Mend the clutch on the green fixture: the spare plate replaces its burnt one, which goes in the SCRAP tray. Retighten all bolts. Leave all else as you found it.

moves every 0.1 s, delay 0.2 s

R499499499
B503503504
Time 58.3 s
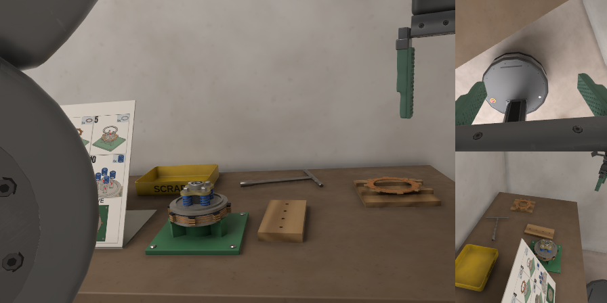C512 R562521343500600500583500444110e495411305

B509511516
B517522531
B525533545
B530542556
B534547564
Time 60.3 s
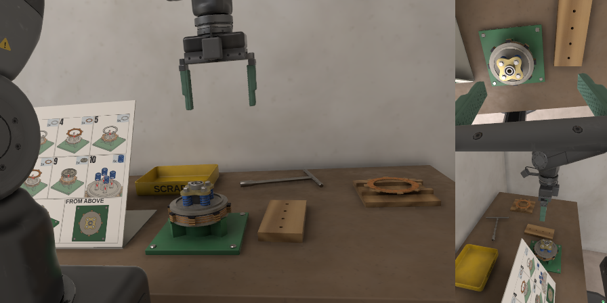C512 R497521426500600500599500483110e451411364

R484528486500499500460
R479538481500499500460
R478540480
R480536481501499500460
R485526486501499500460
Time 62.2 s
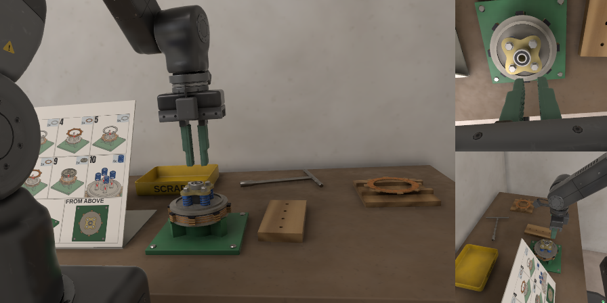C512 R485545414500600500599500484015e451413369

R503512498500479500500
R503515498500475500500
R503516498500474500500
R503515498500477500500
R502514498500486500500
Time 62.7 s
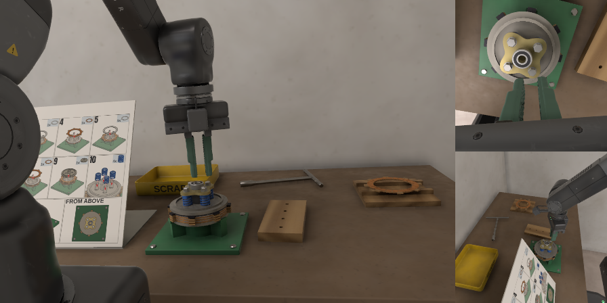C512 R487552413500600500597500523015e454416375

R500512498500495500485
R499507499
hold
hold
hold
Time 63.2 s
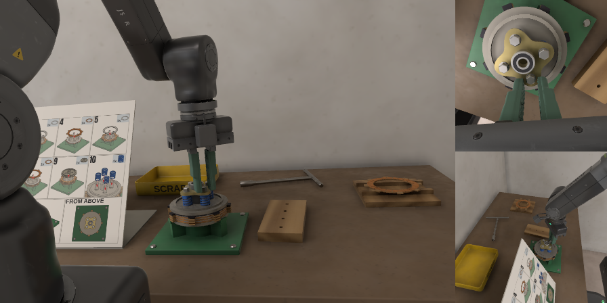C512 R487557413500600500593501536011e456418379

hold
R500499499501497499500
R500499500501481500500
R501499500500463500500
R502499501500453500500
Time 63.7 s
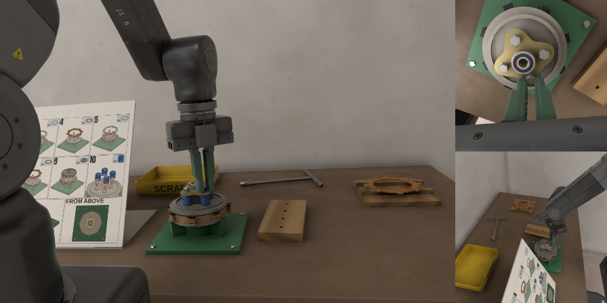C512 R488557413500600500585500553008e456418379

R501499501500450500500
R501499502500448500500
R500499502500451500510
R500499501500470500506
R499500500500489500500
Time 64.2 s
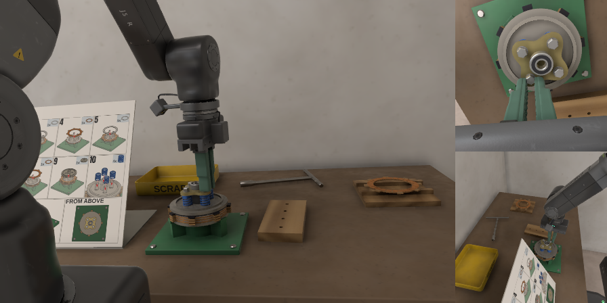C512 R488557414500600500517500599008e456419380

hold
R499499499500504500500
R499499497500525500500
R499500496500546500500
R498501497500556500500
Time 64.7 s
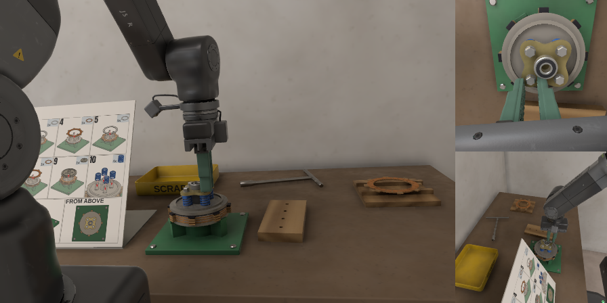C512 R488557414500600500522500597014e456419380

R498501497500554500500
R498501498500534500500
hold
hold
hold
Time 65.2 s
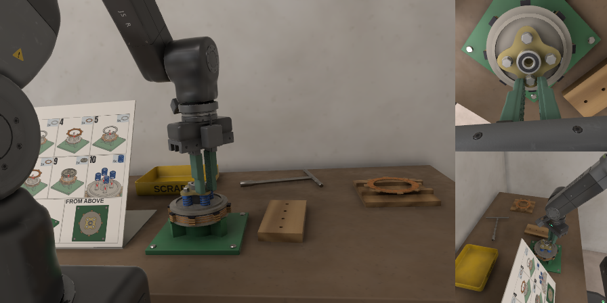C512 R488558413500600500581500558014e456419380

R499499495500500499500
R497499493
R494500500
R491500506
R496499508
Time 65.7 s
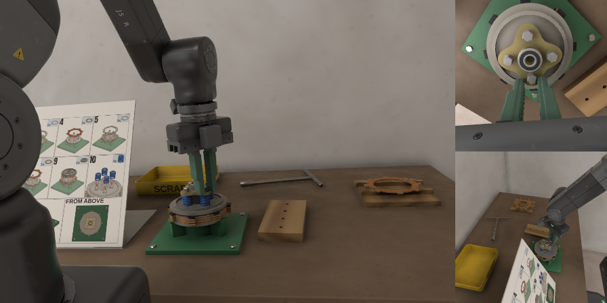C512 R487558413501600501581499558015e456418379

R504499505
R509500497
R509500491500500500500
R503499490
R495499493
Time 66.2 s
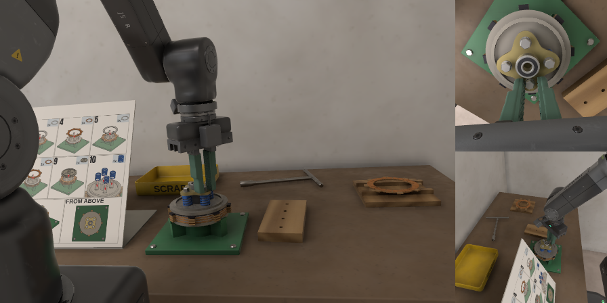C512 R488558413500600499581500558015e457419380

R490499501
R490499509
R495499510
R503500505
R509500497
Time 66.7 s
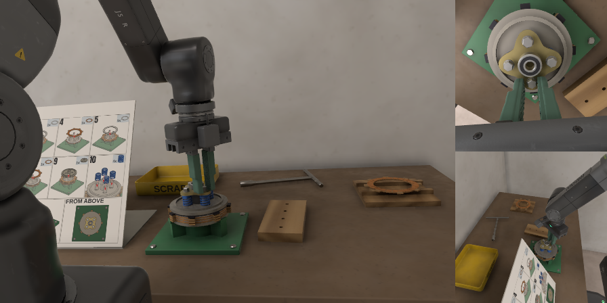C512 R486558415501600500581499558014e455419380

R509499491
R503499490
R495499494
R490499501
R490499508
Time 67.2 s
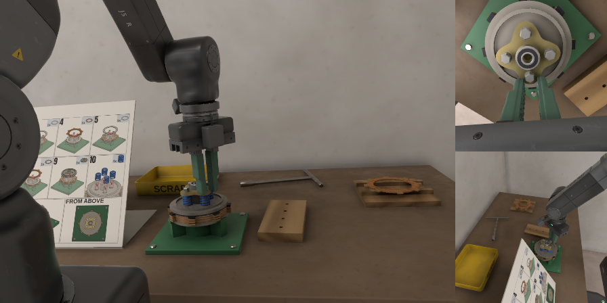C512 R488558412500600500581500558015e456418379

R495500509
R503500505
R509499497
R509499491
R503499490
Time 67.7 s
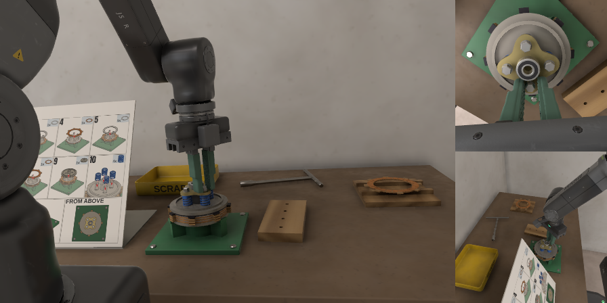C512 R487558414500600499581500558015e456419380

R495499494
R490499501
R490499508
R495499509
R503500505
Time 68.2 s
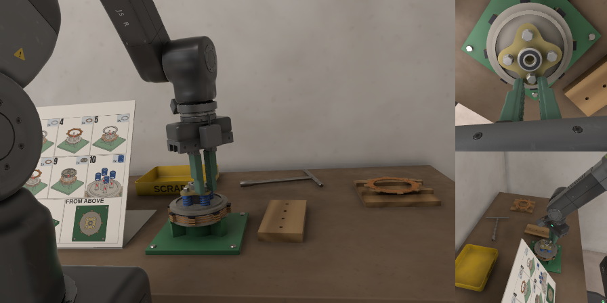C512 R487558414501600500581499558015e455418379

R509500497
R509500491
R503499490
R495499494
R490499501
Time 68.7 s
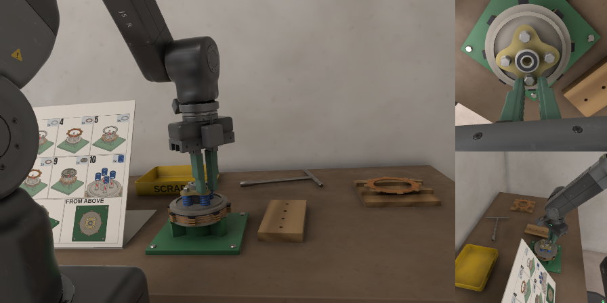C512 R488558412500600500581500558014e457419379

R490500508
R495500509
R503499505
R508499497
R509499491
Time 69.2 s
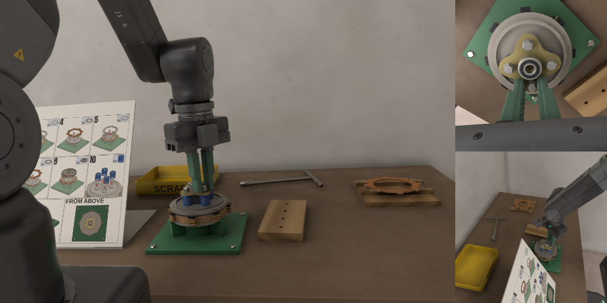C512 R487558415501600499581500558015e455419380

R503499490
R495499493
R490500501
R490499507
R494499504
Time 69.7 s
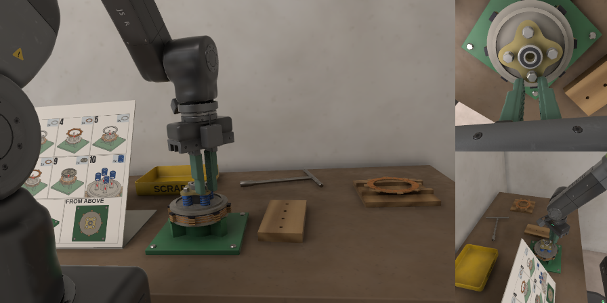C512 R488557412501600500581499558015e456418379

R502500497
R504500495
hold
hold
hold
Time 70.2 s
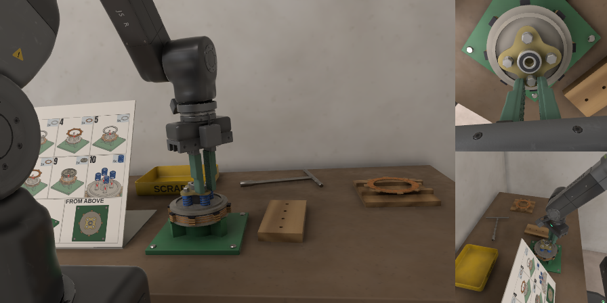C512 R488558413500600500581500558014e456419379

R498499496
R497499494
R494499499
R491499505
R496499508
R503500505
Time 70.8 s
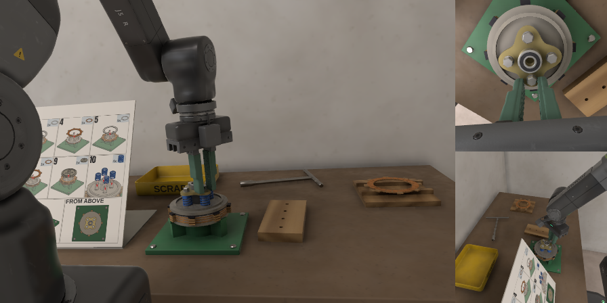C512 R487557414501600500581499558015e455418379

R508500497
R509499491
R503499490
R495499494
R490500502
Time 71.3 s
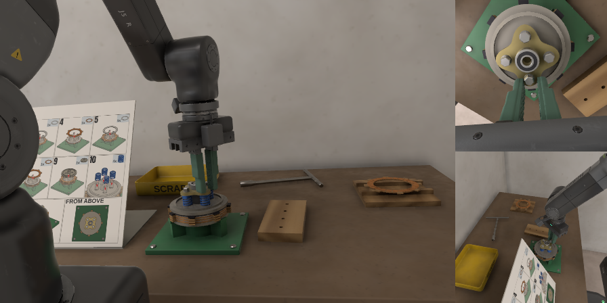C512 R488557412500600500581500558014e456418379

R490500508
R495500509
R503500505
R509499497
R510499491
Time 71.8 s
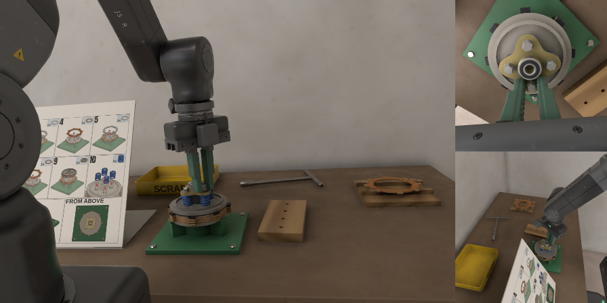C512 R487557415500600499581500558015e455419380

R504499490
R495499494
R490500501
R490500509
R495500509
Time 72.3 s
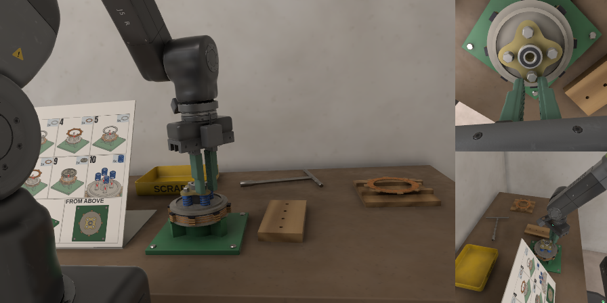C512 R488557412501600500581499558015e456418379

R503499505
R509499497
R510499491
R505499494
R498499499
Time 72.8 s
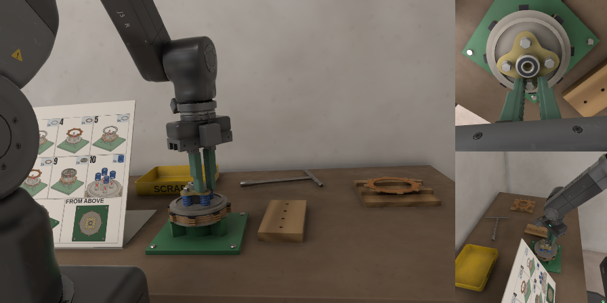C512 R488557413500600499581500558015e457419379

R496499501
hold
R499500500
hold
hold
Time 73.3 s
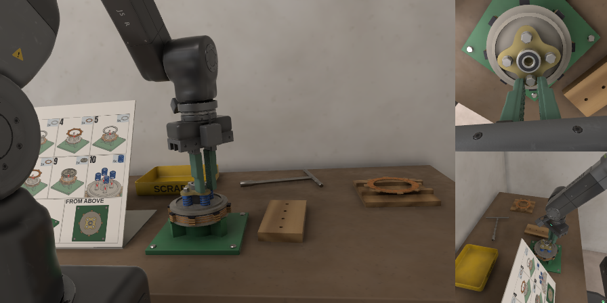C512 R488557413500600500581500558014e456419379

hold
R499497499500511501500
R498495499500521501500
R498496499500519500500
R498498499500513500486
R499499499500507500500
hold
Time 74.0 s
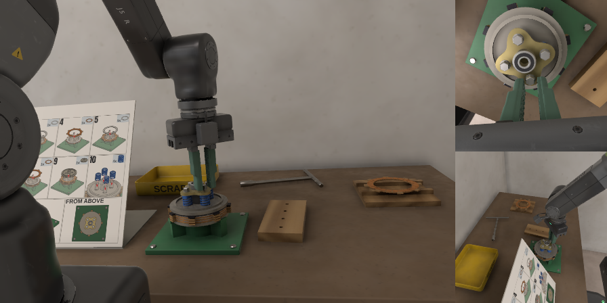C512 R487556413500600500593500537014e455418378

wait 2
R500498499
R500497499
R500497499501494500500
R500497500501488500500
R500497500500485500500
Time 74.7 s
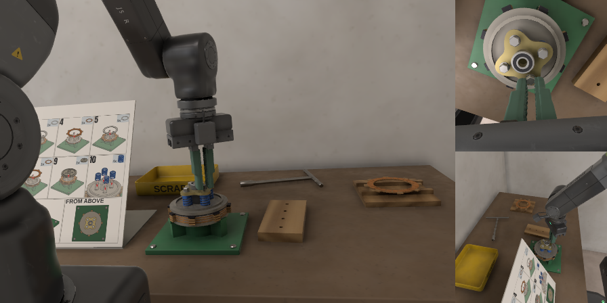C512 R487556413499600500594501535008e455418378

R500497500500481500500
R501497500500471500500
R501499500501463500500
R501500501501463500500
R500500501500469499500
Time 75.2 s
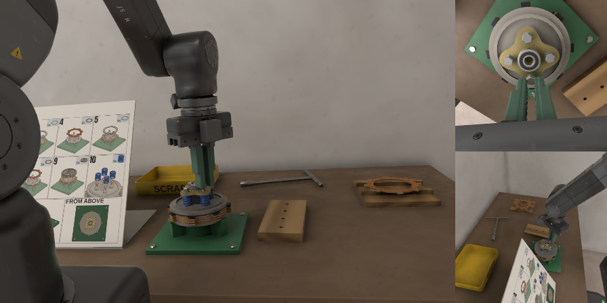C512 R488555413499600500571501570008e456418378

R500499500500482499500
R499499499500494500500
hold
hold
R500497499
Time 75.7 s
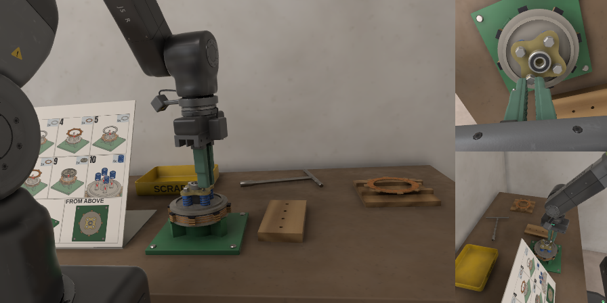C512 R488555414500600500541500591008e456418378

R500494499
R500490499
R500486499
R503478499500502500500
R508472498500505500500
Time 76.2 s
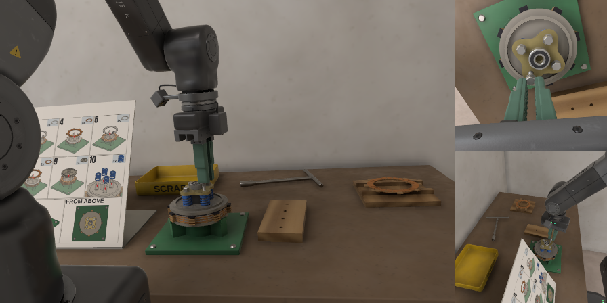C512 R488551414500600500541500591008e454416375

R520477495500512500500
R533490493500519500500
R539509493500522500500
R539525493500522500500
R536536493500520499500
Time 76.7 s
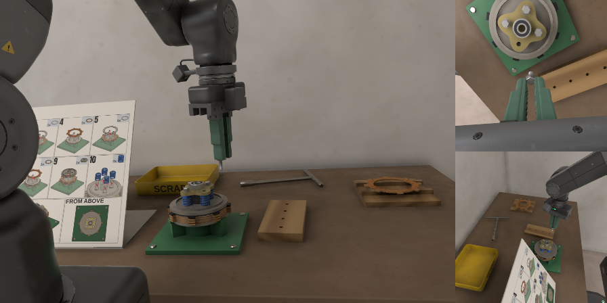C512 R501544412499600500563500577008e459415370

R532541493499518499500
R528540494500516499500
R524535495500514499500
R517524496500510499500
R510514497500506500500
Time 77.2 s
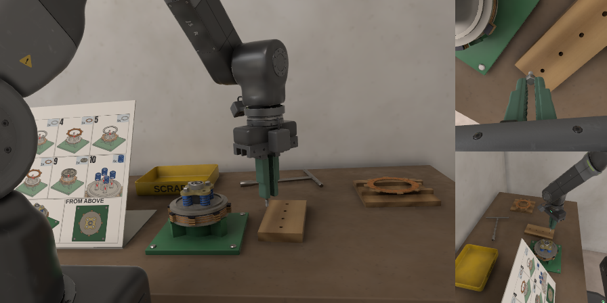C512 R519565410499600500585501552008e477428383

R504506499500503500500
hold
hold
hold
hold
hold
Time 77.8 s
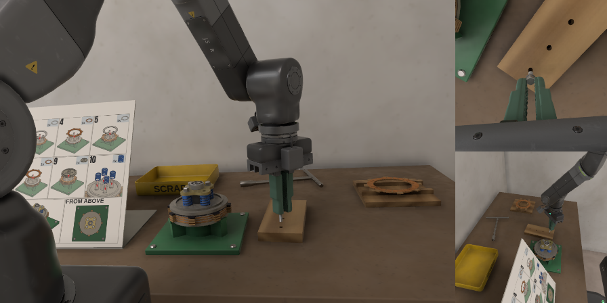C512 R522569409499600500588501547008e481431385

R498499498
hold
hold
R499499500
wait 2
R499504500501500499500
R499508500
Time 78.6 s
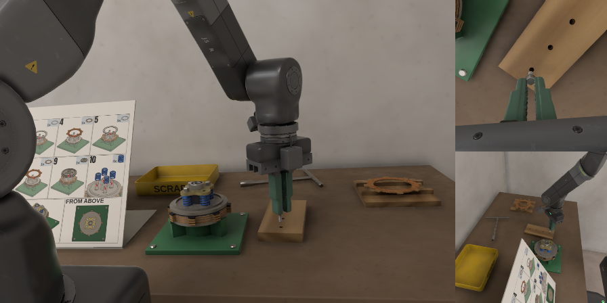C512 R521569409499600499588501547008e481431385

R499509500
R499507500
R499507500
R499507500
hold
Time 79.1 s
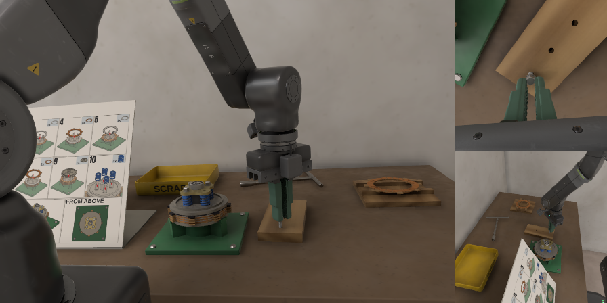C512 R521573409500600500588500547008e483434388

hold
R499499499
hold
R499500499500500500510
R499499499500500500509
hold
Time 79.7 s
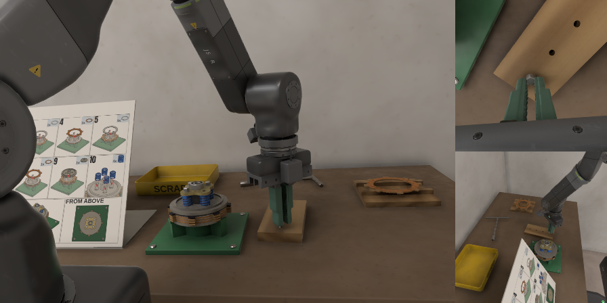C512 R521575409500600500588500547008e483434388

hold
hold
R498493500500501500500
R496484501500502500500
R487473505500505500497
R478466509500510500500
